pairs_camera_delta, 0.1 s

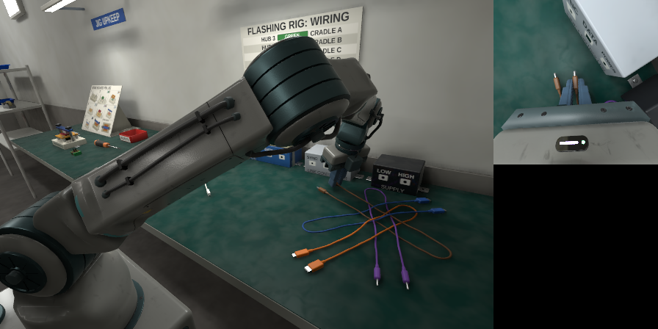R 249 47 725, -2 75 66, 93 -22 29, 10. Base. Camera 382, -9 -91 -40

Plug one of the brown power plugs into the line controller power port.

position x=-4 y=-14 z=-9 rotation rx=+2.8 ry=+12.6 rz=+5.7 grip=-4 | base forward=+0 left=+0 turn_left=+0.0
